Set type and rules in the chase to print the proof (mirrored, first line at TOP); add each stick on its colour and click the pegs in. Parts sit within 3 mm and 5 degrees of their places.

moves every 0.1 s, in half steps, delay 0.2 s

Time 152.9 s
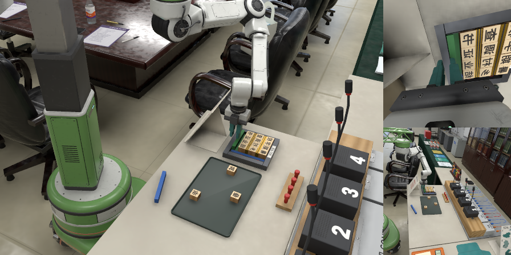C538 R553754565500600500590500457017e564645629

R500514500
R502508498
R506502496
R510500495
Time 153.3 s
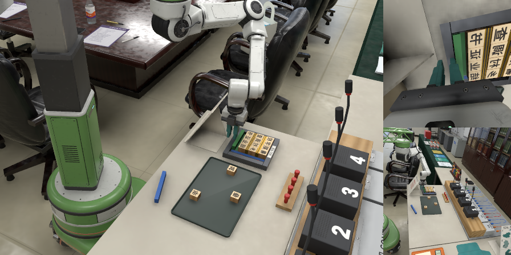C538 R552757565500600500590500457017e564647629

R515500493
R515500493
R510500495
R506498496
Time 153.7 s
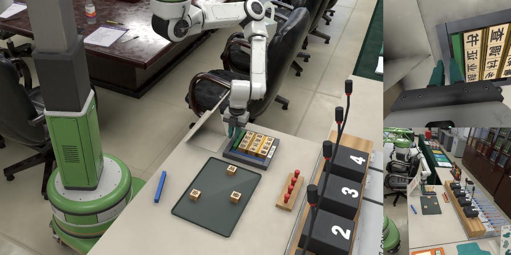C538 R554757564500600500590500457017e565647628

hold
hold
R498500500
R498498502
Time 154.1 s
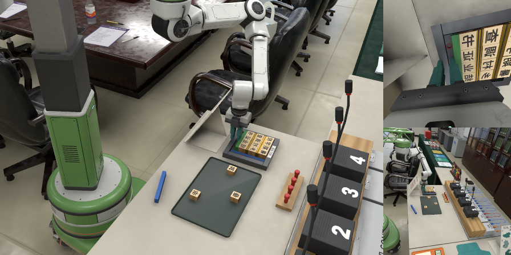C538 R556757563500600500590500457017e565647627

R498498502
hold
R498500500
hold
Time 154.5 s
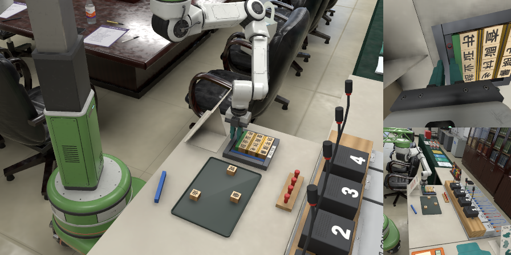C538 R555757563500600500590500457017e565646628

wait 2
R500474500
R498450494e504458500
R492436463500496500500e516464475
R483440427500494500510e532484444
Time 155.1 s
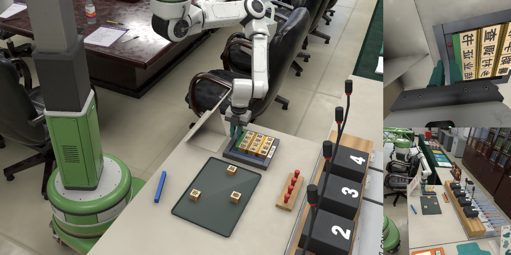C538 R555750562500600500590500457017e565642628

R473460398500492502500e544514417
R466484383500490500500e547540393
R450496384500490500500
R433498393500490500500
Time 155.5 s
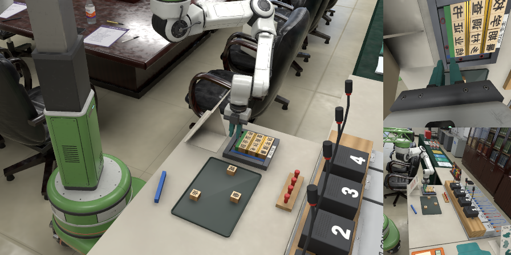C538 R550743544500600500593500463017e574644612

R416500404500490500500
R406500413500490500500e509558372
R397500425500490500500e499556372
R390500432500488500500e486560375
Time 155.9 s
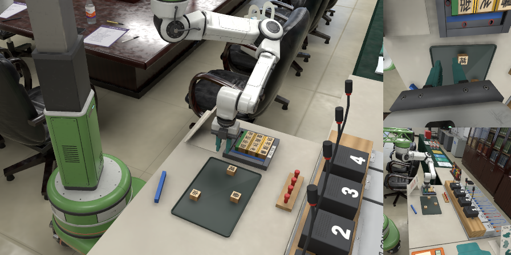C538 R533743522500600500595500470027e578657586

R388500440500488500500e474562376
R386500444500490500500e462560375
R383500446498490500500e450558376
R383502446498490500500e436556379
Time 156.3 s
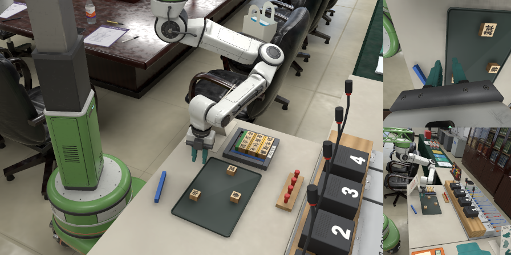C538 R510743509500600501597500477027e574669559

R387510448500490500500e429554389
R397520453500492500500e426550405
R426532469500494500500e444538440
R461536483
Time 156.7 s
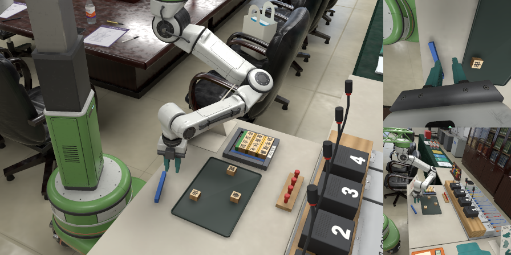C538 R486745498500600501599500484027e559681535

R486528493
R498516498
R500508498
R500504500
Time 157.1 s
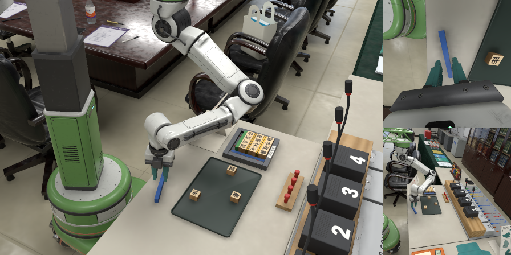C538 R481751495500600501599500486027e555685532

hold
hold
hold
R498514500
R496530502
